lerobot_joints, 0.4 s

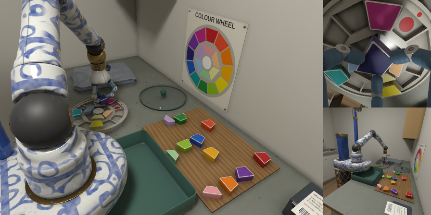R joints -76 49 -21 91 24 44 120, 303 453 76, -1 0 -100, 25 -97 -1, 39, tips 0 -27 133, 24 14 133, -25 14 133. Torso joints 583. Base. Camera 71 -413 614, 45 69 -56, 85 -53 3
{"j1.pos": -75.7, "j2.pos": 49.2, "j3.pos": -20.6, "j4.pos": 91.0, "j5.pos": 23.6, "j6.pos": 44.2, "j7.pos": 120.0, "grip.pos": 27, "thumb_x.pos": 0.0, "thumb_y.pos": -26.9, "thumb_z.pos": 132.6, "index_x.pos": 23.7, "index_y.pos": 13.7, "index_z.pos": 132.9, "middle_x.pos": -24.6, "middle_y.pos": 14.1, "middle_z.pos": 132.9, "t1.pos": 583.3, "forward.pos": 0.0, "left.pos": 0.0, "turn_left.pos": 0.0}

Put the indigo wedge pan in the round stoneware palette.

{"j1.pos": -81.4, "j2.pos": 56.1, "j3.pos": -21.5, "j4.pos": 80.1, "j5.pos": 25.9, "j6.pos": 48.2, "j7.pos": 133.6, "grip.pos": 17, "thumb_x.pos": 0.0, "thumb_y.pos": -21.3, "thumb_z.pos": 129.7, "index_x.pos": 14.7, "index_y.pos": 9.4, "index_z.pos": 127.9, "middle_x.pos": -16.2, "middle_y.pos": 10.7, "middle_z.pos": 128.8, "t1.pos": 583.3, "forward.pos": 0.0, "left.pos": 0.2, "turn_left.pos": 0.0}
